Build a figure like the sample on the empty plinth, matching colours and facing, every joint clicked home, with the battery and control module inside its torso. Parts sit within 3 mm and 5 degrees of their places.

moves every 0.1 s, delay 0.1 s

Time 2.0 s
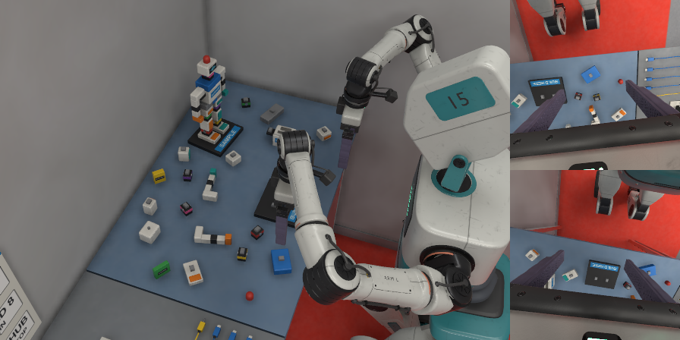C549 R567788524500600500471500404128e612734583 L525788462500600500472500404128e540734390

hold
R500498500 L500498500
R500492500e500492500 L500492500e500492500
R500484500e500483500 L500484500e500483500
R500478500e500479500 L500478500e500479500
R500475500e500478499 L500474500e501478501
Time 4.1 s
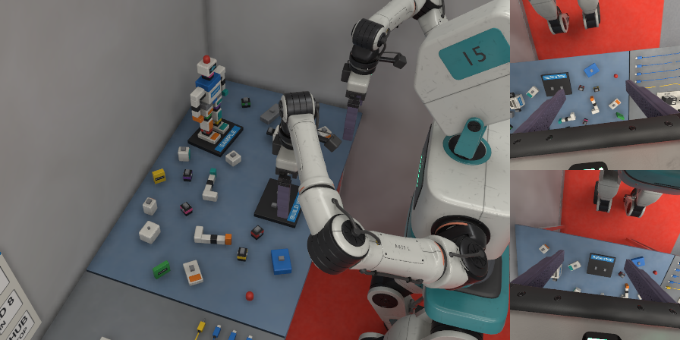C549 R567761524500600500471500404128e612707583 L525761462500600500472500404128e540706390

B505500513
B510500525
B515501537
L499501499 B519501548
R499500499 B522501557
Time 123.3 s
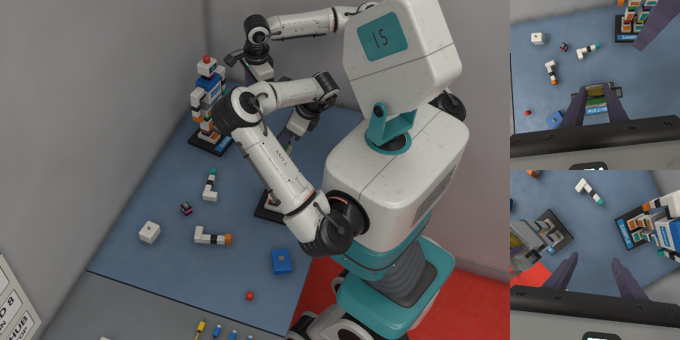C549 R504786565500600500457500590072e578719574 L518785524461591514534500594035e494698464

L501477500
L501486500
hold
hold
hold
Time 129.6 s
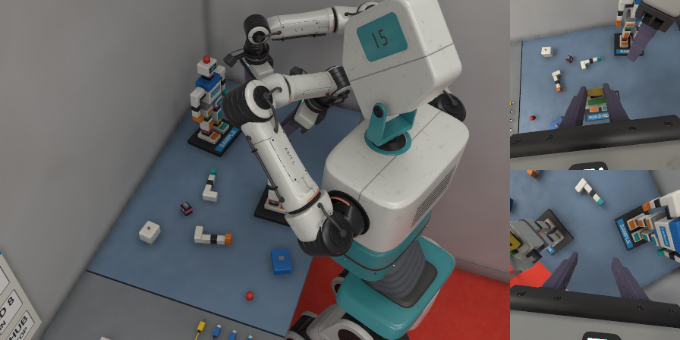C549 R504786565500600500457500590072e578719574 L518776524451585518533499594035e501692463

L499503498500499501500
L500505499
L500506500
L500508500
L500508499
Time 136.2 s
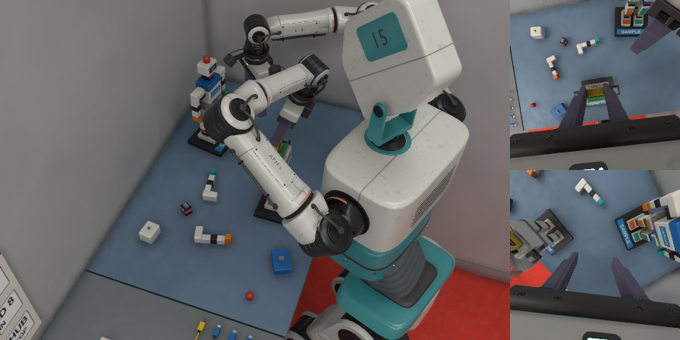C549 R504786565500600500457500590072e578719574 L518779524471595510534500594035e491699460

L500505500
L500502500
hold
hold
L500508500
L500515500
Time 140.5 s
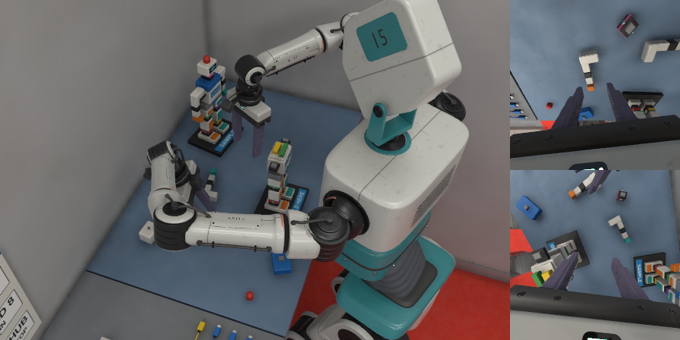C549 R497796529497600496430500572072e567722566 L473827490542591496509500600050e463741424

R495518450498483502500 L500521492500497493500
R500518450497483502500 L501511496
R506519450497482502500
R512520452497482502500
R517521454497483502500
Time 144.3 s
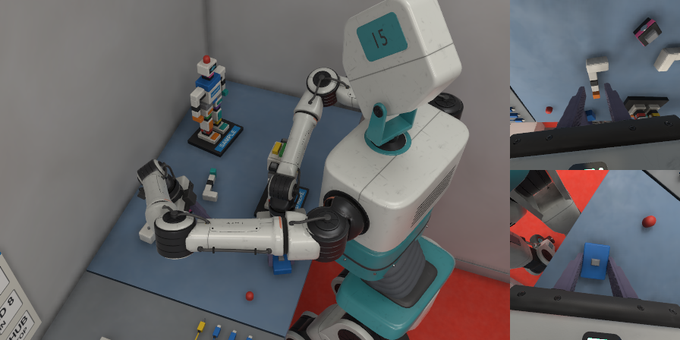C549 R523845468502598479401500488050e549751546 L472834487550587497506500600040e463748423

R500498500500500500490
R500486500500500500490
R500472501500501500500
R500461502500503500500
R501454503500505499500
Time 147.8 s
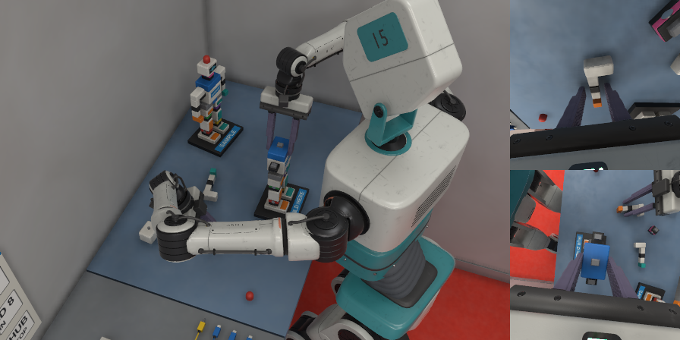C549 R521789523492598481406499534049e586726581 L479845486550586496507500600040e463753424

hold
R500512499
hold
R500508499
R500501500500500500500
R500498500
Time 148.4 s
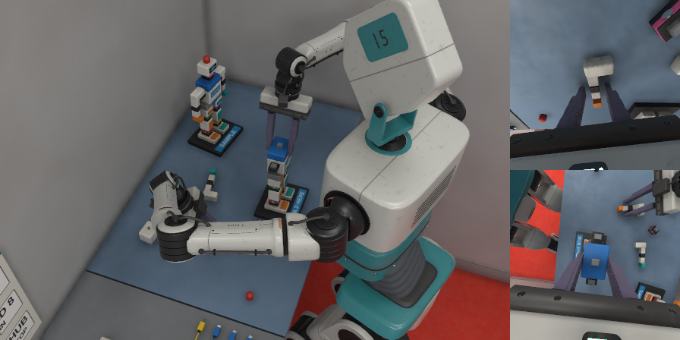C549 R521789523493598481406500534049e585726581 L479845486550586496507500600040e463753424

hold
hold
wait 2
R500498500500500500515 L500500500500500500460
hold
hold
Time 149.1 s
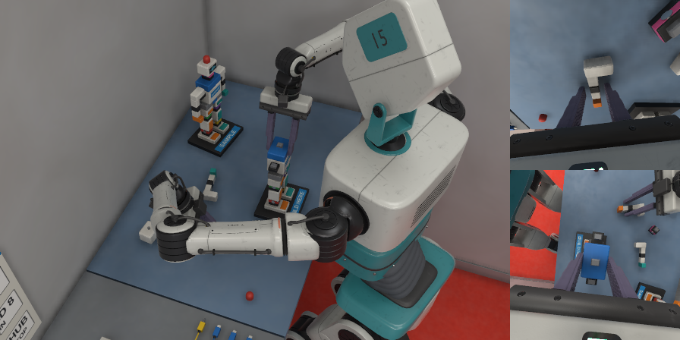C549 R521789523493598481406500534049e585726581 L479845486550586496507500600040e463753424

hold
hold
hold
hold
R500500500
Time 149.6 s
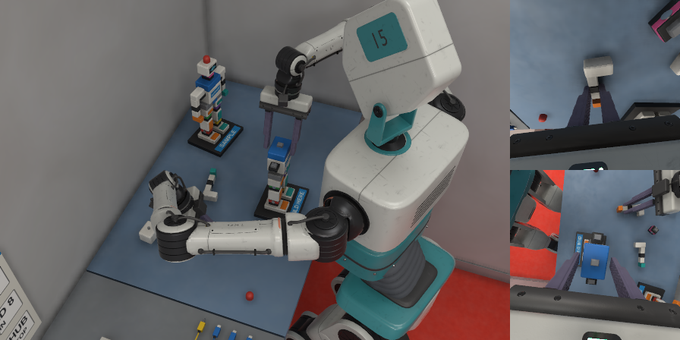C549 R520788523493598481406500534064e586726581 L479845486550586496507500600018e463753424

R500494501 L500495500500501502500
R501483503 L500485501500502504500
R502474508501503500500 L499478505501505507500
R502471514502508499500 L498477512502509511500
R501472521503513498500 L499479518502510514500
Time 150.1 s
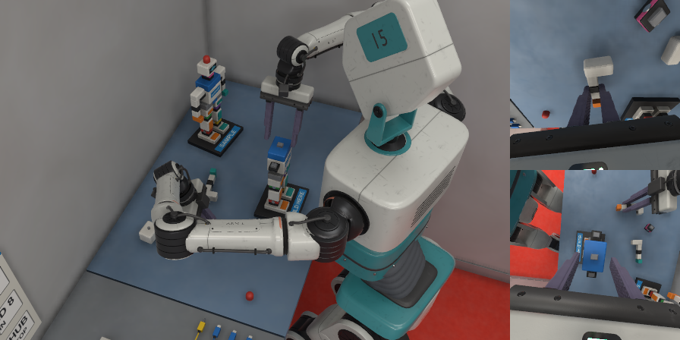C549 R521780525492598482407499537064e587723580 L478838488542590495513500599018e463748423

R498475529503516498500 L500482521503510515500
R494478533503516498500 L500483523504511515500e502479516
R491481534504516497500 L500483525504511515500e504478520
R488482534504517497500e497487492 L501484526505510514500
R484484533504517497500 L502484526506510514500
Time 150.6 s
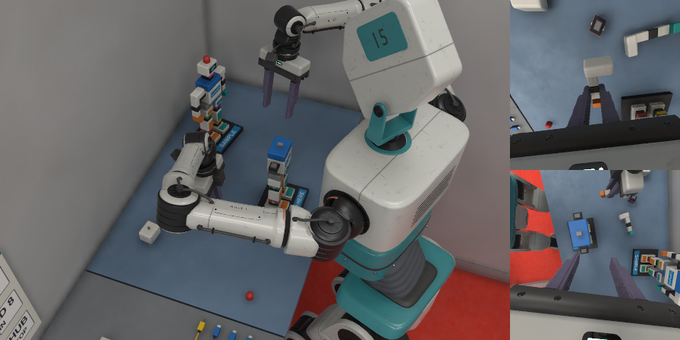C549 R518767542493599490422501563064e590715579 L478828500513599495533501594018e464737432

R480484531504516497500 L503483527507510514500
R478487530504516497500 L504484528507511514500
R476490528503517497500 L504484528507511513500
R474494524503516497500 L504483528508510513500
R477500518503514497500 L505483528509510513500
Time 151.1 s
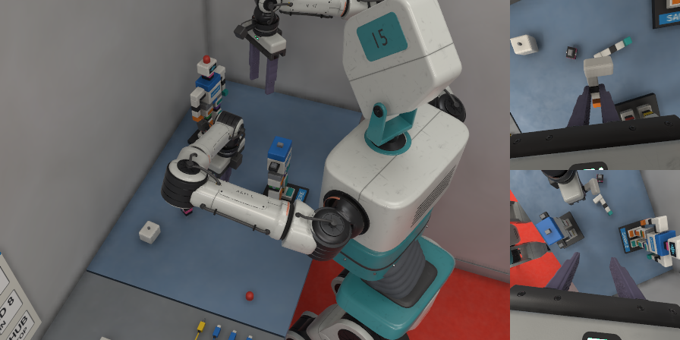C549 R506759559497600497446501584064e582711572 L480818516487599507551500586018e467728442

R483506511502511498500 L506483529509511512500
R490508506502507499500 L507482529509511512500
L507482529510510512500
L508482529511510511500
L508481528511511510500
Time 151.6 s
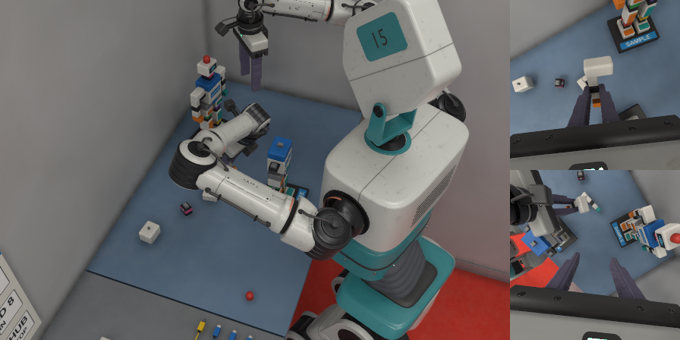C549 R500761563500600500459500591064e572712565 L483809532468590529567500574018e471722449

L509481528511511510500
R500500500500501500500 L510482528512510510500e506495509
L510481528513510510500e506495508
L510480528513511509500
L511481527513511508500
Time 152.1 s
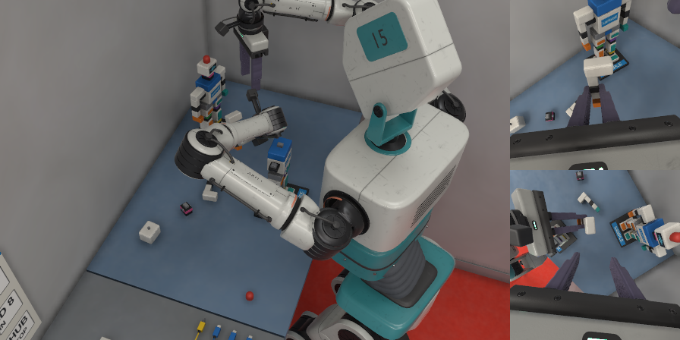C549 R500761563500600500460500592064e573712566 L488798547460573555581500559018e475719454

L512481526513511508500
L511481524513510507500
L510483522513509506500e499505502
L507488515510507504500e500504502
L504494506e499503500
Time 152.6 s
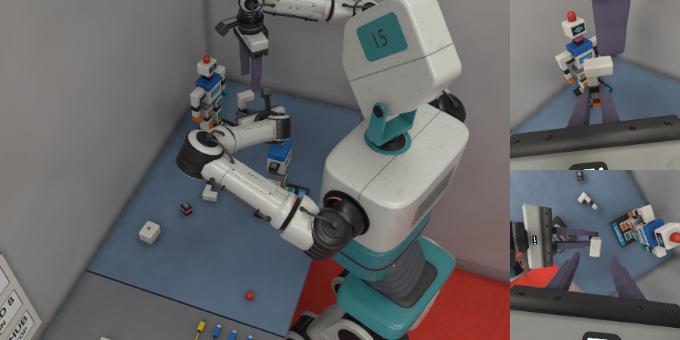C549 R500761563500600500460500591064e573712566 L494788561464552577591499542018e475721456

hold
L499500500500500501500
hold
hold
R500509500500500500484
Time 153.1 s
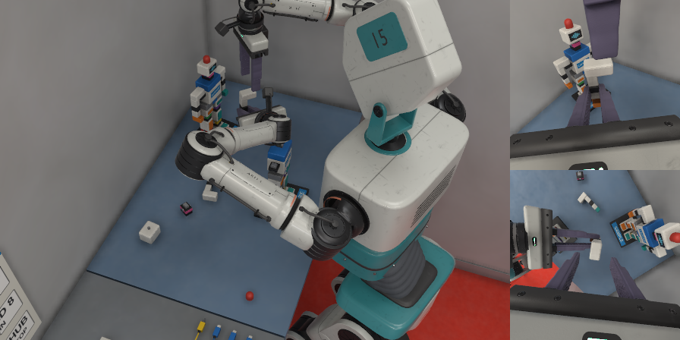C549 R500761563500600500460500591064e573712566 L494787562465550579591500541018e474722456

R501518500
R501522501
R500521501
R500517500
R500512500
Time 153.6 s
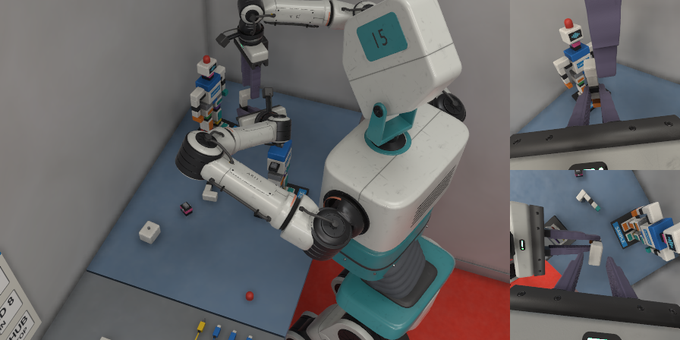C549 R500771563500600500460500591048e574715569 L494787562465550579591500541018e474722456

R500506500
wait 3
R500500500500500500460
R500500500500500500460
R500500500500500500460
R500500500500500500460
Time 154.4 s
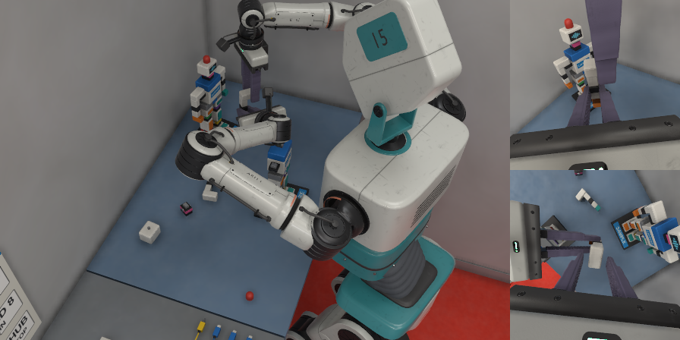C549 R500773563500600500460500591045e574717570 L494787562464550579591500541018e474722456

R500499500500500500474
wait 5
L500501500500500500522
R500500500
hold
hold
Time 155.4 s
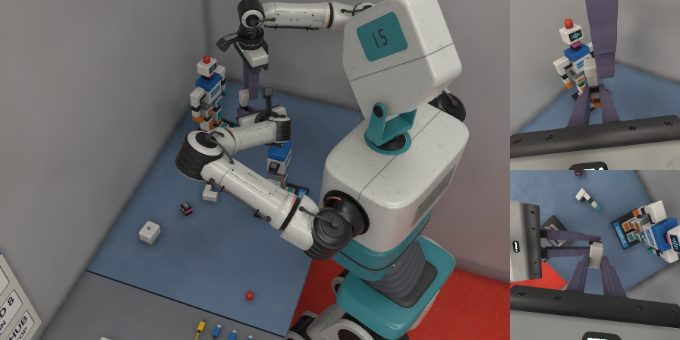C549 R500773563500600500460500591026e574717570 L494787562465550579591500541028e474722456

hold
hold
L503496495
L507490485
L507486475496500498500
L505487467490500496500e501472475
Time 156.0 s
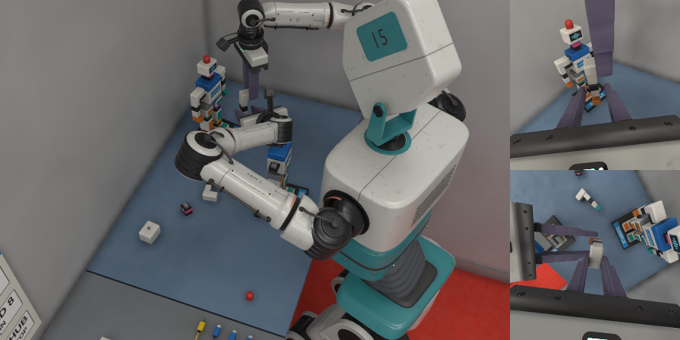C549 R500773563500600500460500591026e574717570 L496785559465550579591500541040e474721454

L498490462486500494500e501470467
L487496460484500493500e498477460
L477501462484500493500e497484459
L470504465483499493500
L466506468483499492500
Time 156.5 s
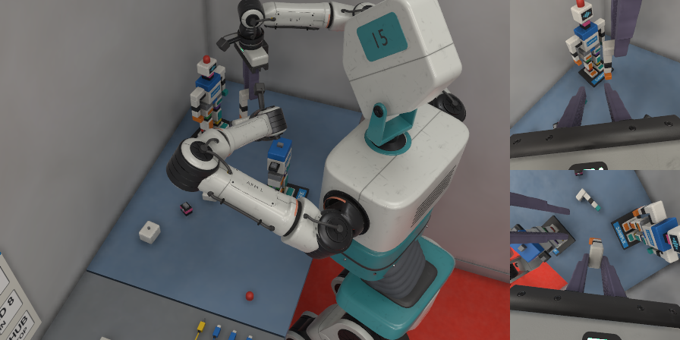C549 R500773563500600500460500591026e574717570 L492782538471571564591500541040e473709435

R500500500 L464508471483500492500
R501500493500497500500 L463508472484500493500
R505499481500493500500 L464508473484500493500
R507498468500489500500 L464508475483500493500
R507499457500486500500e500492496 L464507476484500494500
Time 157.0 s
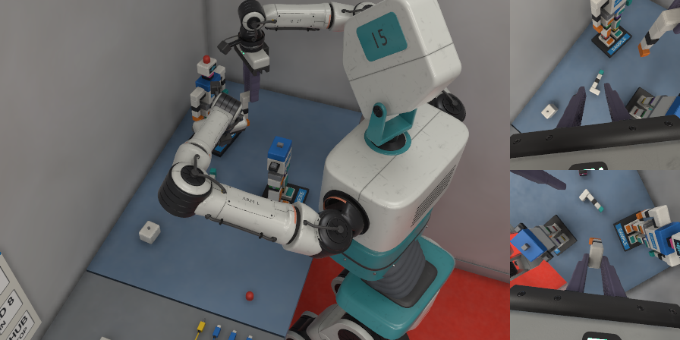C549 R501773559500600500455500589026e575716570 L472786522483591539591500541040e470712423

R506501451500484500500 L470505478486500494500
R504503448499483500500 L478503481489500495500
R502504448499482499500 L487501488492500498500
R501507449499482499500 L494501495496500500500
R504509452499482500500
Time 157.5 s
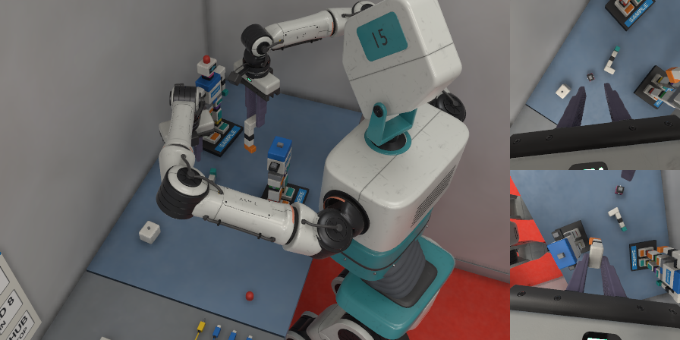C549 R504774533500600501430499571026e571713565 L458788511493598517591499541040e469715425

R509512457499483500500 L500500500
R516515466499484500500
R524517478500484500500
R525517489500486500500
R520517496499488499500
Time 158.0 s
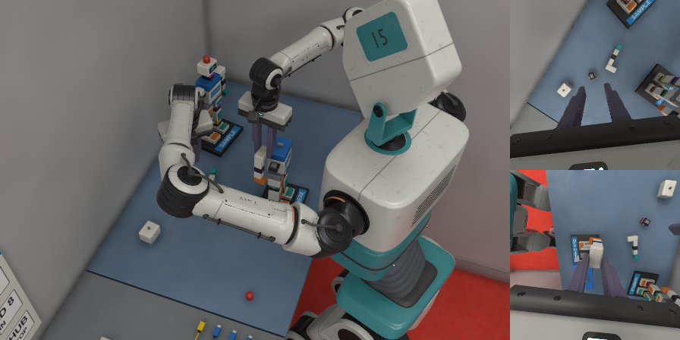C549 R511781512500600501410499545026e567715562 L458788511493598516591500541040e469715426

R512513500499492499500
R504506500
hold
hold
hold
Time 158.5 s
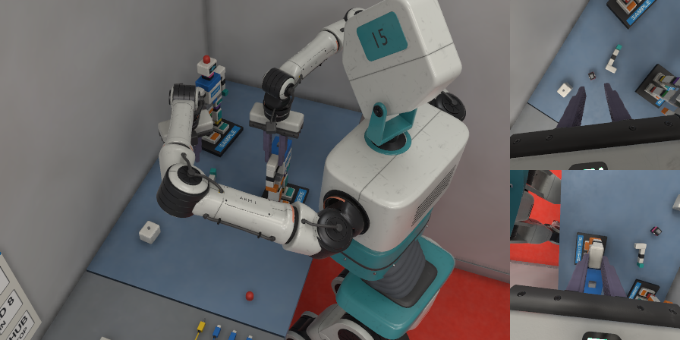C549 R517787511500600500406500533026e568718566 L458788511493598516591500541040e469715426

R500504501e501499500
R499508501e500501500
R499510501e499504501 Le502497500
R500511500e499504501
R500512500
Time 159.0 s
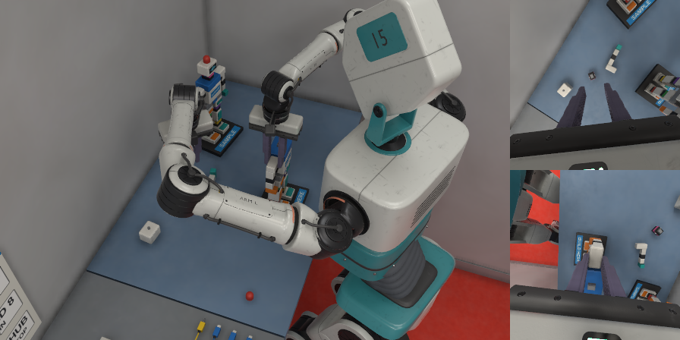C549 R516790511500600500406500533026e568719566 L458788511493598516591500541040e469714426

R500512501
R501512501500499499500
hold
hold
hold
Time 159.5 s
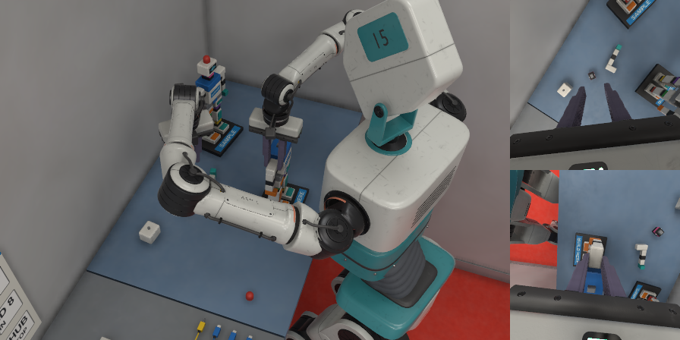C549 R516791511500600500406500533026e568719565 L458788511493598516591500541040e470714426

R501505502
R501500502
R500499501
hold
hold
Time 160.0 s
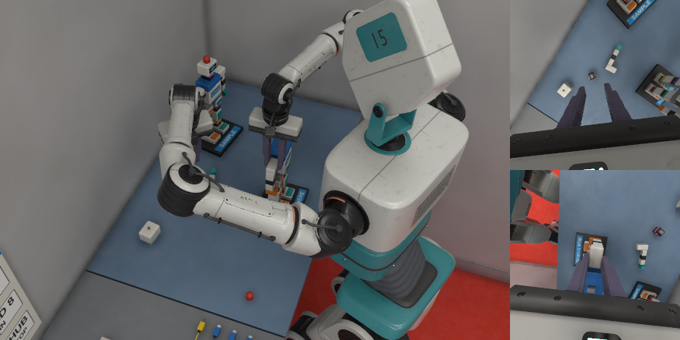C549 R516791511500600500406500533026e568719566 L458788511493598516591500541040e470714426

hold
R500499500500500500540
R500499500500500500540
R500499500500500500540
R500499500500500500540
R500499500500500500540
R500500500500500500540
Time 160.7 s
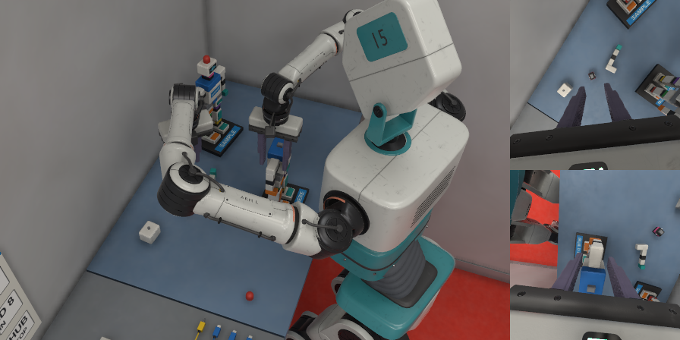C549 R516790511500600500406500533063e568719566 L458788511493598516591500541040e470714426

R500500500500500500540
R500500500500500500540
R500500500500500500540
R500500500500500500522
hold
hold
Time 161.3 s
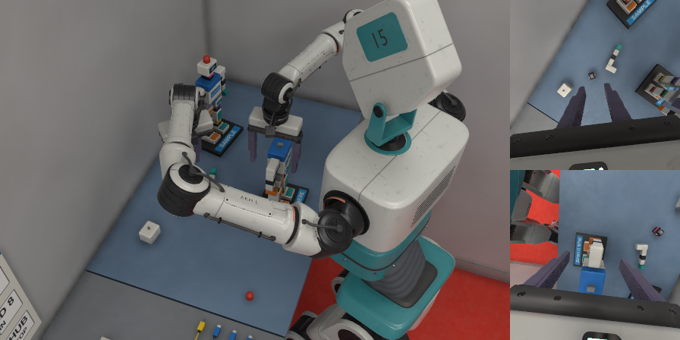C549 R516790511500600500406500533106e568719566 L458788511493598516591500541040e470714426

hold
hold
R500499500 L501502501500501500500
R501490501 L503510508499504499500
R502481503 L507520516498508499500
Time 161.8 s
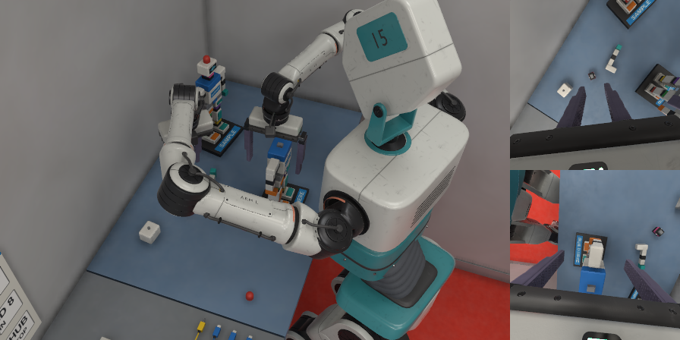C549 R516790511500600500406500533128e568719566 L458788511493598516591500541040e470714426

R506482513 L510531523497512499500
R512486524 L511539527496515499500
R521491535 L512542529496516499500
R527495542 L512542529496516500500
R531499544 L511542529496516500500
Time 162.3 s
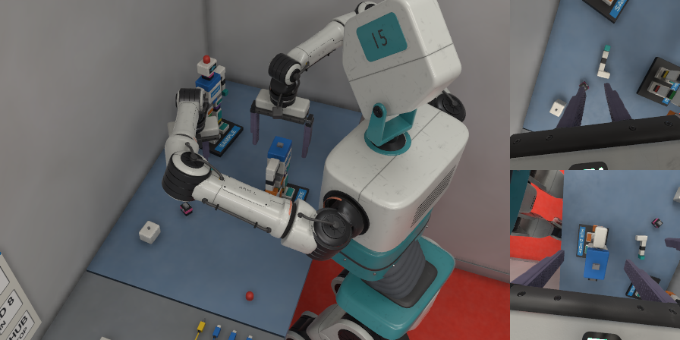C549 R522782521500600500406500533128e578717572 L463806523499599510598500518040e469723443

R532502544e546505524 L510541530496516500500
R534504543 L508540528497515501500
R535504541 L506537525497514501500
R536505540 L504530518497511501500
R537506539 L502522511499508501500
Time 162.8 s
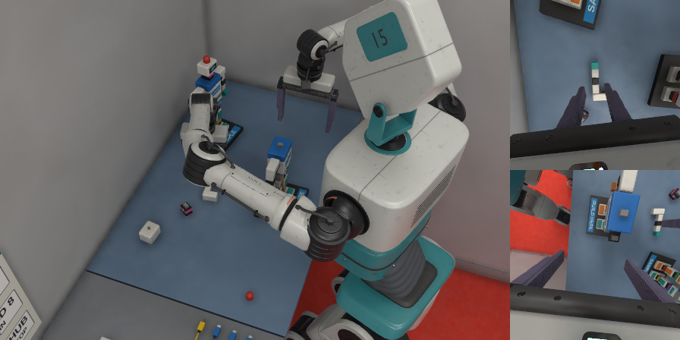C549 R540783545499600499406500533128e604721586 L468828539501600502599499489040e477740466

R539507537 L500511504500504501500
R539507535e550512501 L499503501
R539506533
R536505530
R528505524
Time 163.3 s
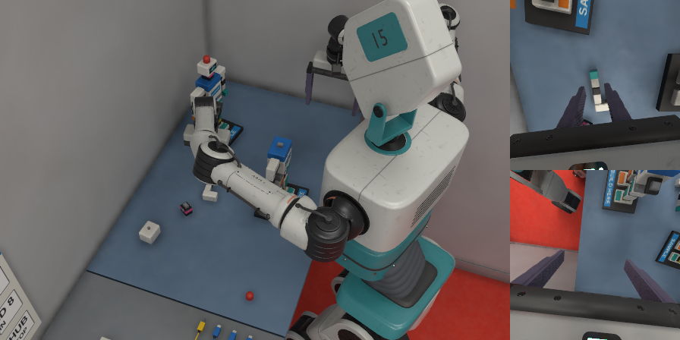C549 R561786566499600499406500533128e633730589 L469834542500600500598500481040e480745471

R520503517
R510501508
R503500502
hold
hold
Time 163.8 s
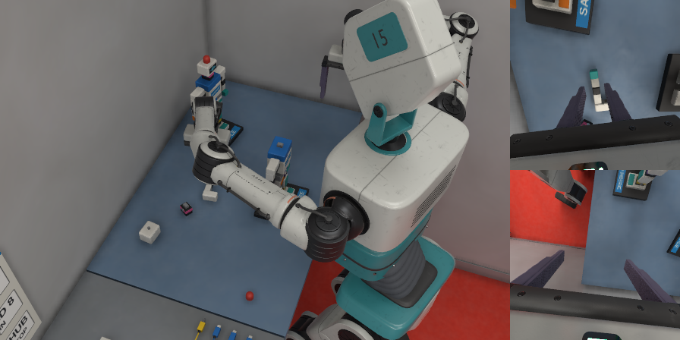C549 R571788574500600499406500533128e643734587 L469834542500600500598500481040e480745471

L500509499500501500500
L500518497
L500522498
L500521499
L501517500
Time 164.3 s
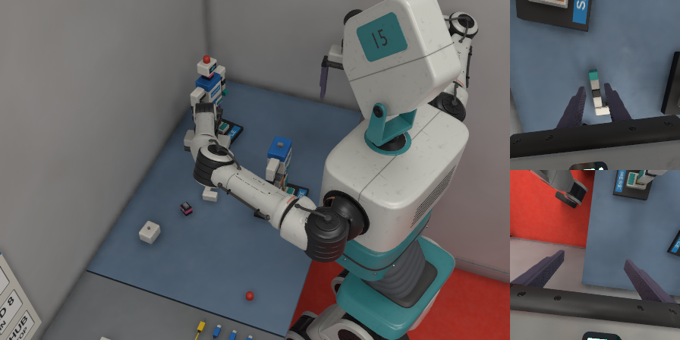C549 R570788574500600500406500533128e643734587 L469841541500600500598500480040e480748471

L500512500
hold
hold
L500500500
hold
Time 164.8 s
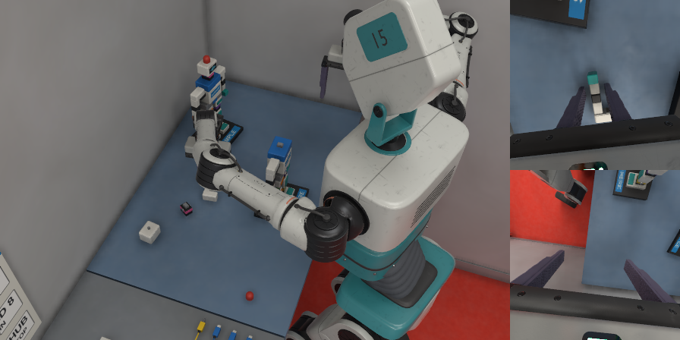C549 R570788574500600500406500533128e643734587 L469846541500600500598500480040e481752472

R500501500500500500460 L500500500500500500460
R500500500500500500460
R500500500500500500460
R500500501500500500460
R500500500500500500460
R500500500500500500460
hold
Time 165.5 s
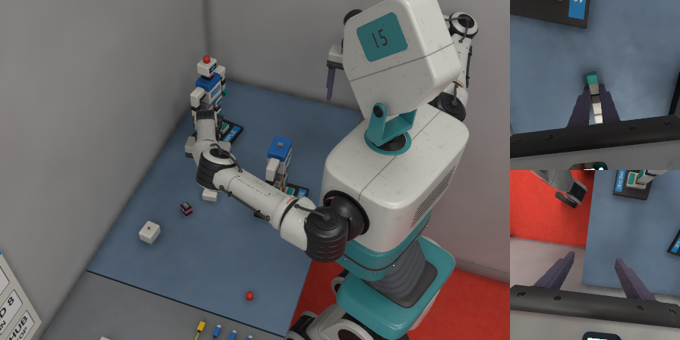C549 R570788574500600500406500533076e643734587 L469846541500600500598500480018e481752472

hold
L500498500
L501489500
L504478500
Re500499500 L515469497e495473494
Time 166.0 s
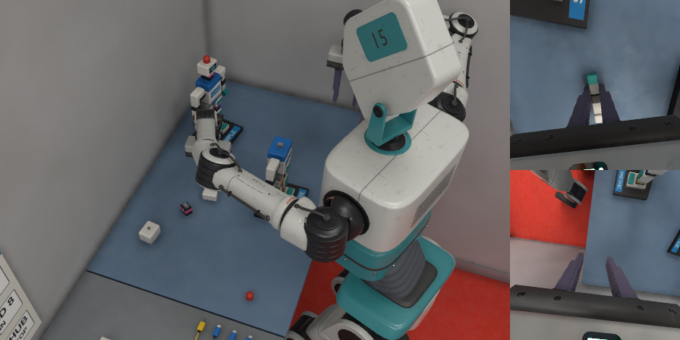C549 R570788574500600500406500533048e643734587 L469844541500600500598500480018e481750471

R499499499500501500500 L526466493499499500500
R490495493500507500500 L526469488497496500500
R479491487501513500500 L520475486494492500500
R472489483501517500500 L513484489492487500500
R469489481500519500500 L508491492491484500500
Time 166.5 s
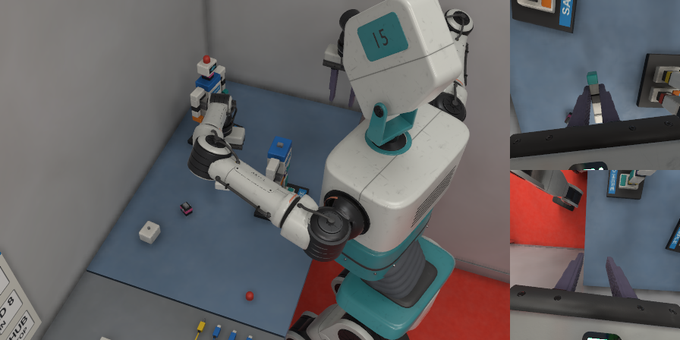C549 R566786571500600500409500542048e638731588 L480828537499600497599501487018e479736468

R468489481499519500500e464482501 L505494493491484500500
R468489480500518501500 L505494493491484499500
R467489479500518501500 L505493493491484499500
R467489479500519501500 L505493493491484499500
R467489479500519501500 L505494494491484498500
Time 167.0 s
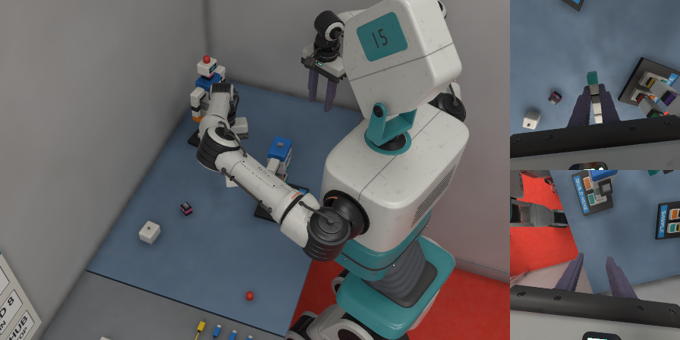C549 R548780560501600500430500572048e617722588 L483823533504598480598500518018e484736474

R467489479500519501500 L506493494491484497500
R467489479500519500500e466483486 L507493493492484497500
R468489479500518500500 L506493494492483497500
R468488478500518501500 L506493494492483496500
R468488478500519501500 L506493494492484495500
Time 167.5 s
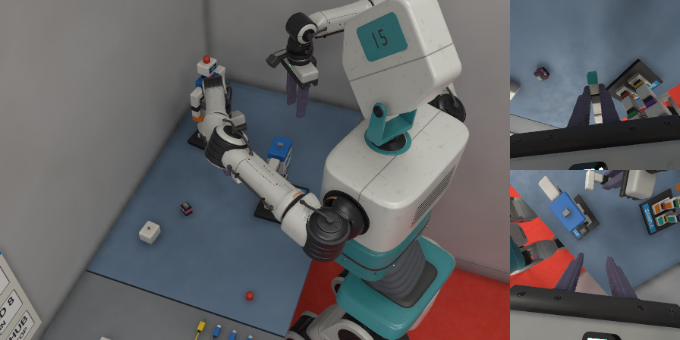C549 R530773548501600500461500592048e596714581 L486820529518593468588500548018e488740479

R468488479500519501500 L506492494493484495500
R467489479500518501500 L505492494493484494500
R468489478500518501500 L505492494493484494500
R468489478500519501500 L506493495494484493500
R469489479500519501500 L506492495494484493500
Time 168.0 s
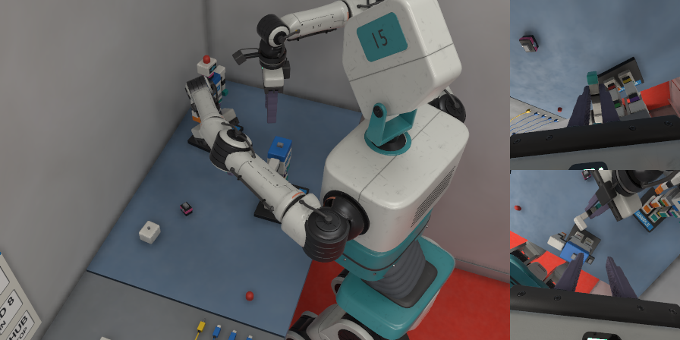C549 R512767535501600500496500600048e579708568 L490815526538585464568500573018e489745481

R469489478500518501500 L505492496494484493500
R469489478500518501500 L506492496495484492500
R470491479500518501500 L506492496496483492500
R475496482500516500500 L505492496497483492500
R481500487500513500500 L505491497497484491500
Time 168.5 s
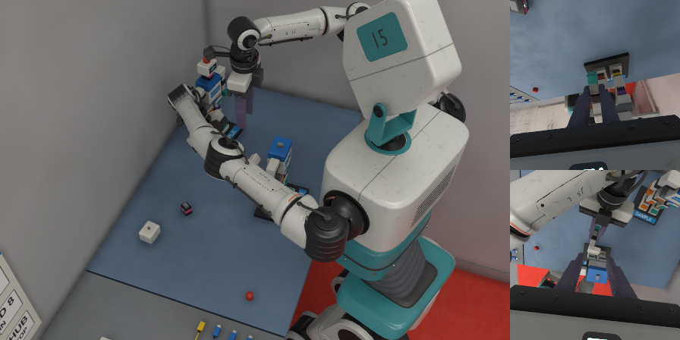C549 R495761523500600500532500595048e564706551 L493811524560575472542500591018e485748476

R490502493500508501500 L505491498497484491500
R497501498 L504492498498483491500
L504492498499483491500e480497469
L503491497499484491500e482498468
L503491498499484491500e484500467
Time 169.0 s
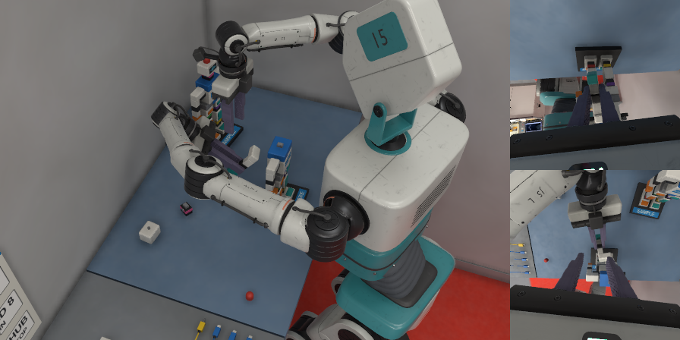C549 R490761519500600500544500590048e560706545 L495806522578562491511500599018e474748462

L503491499500483490500
L502491499501484491500
L502492498502484491500
L501491499502484491500
L501490499502483491500
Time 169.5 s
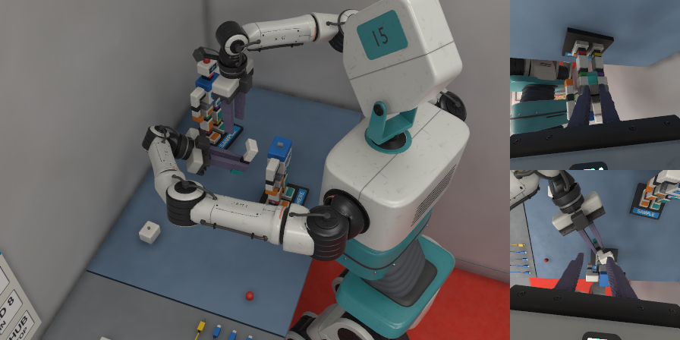C549 R490761520500600500544500590048e560706545 L497802521586548518480500598018e466749442

L501491499503483491500
L500491498504484492500
L499491498504484492500
L499491499505484492500
L499491499505484492500
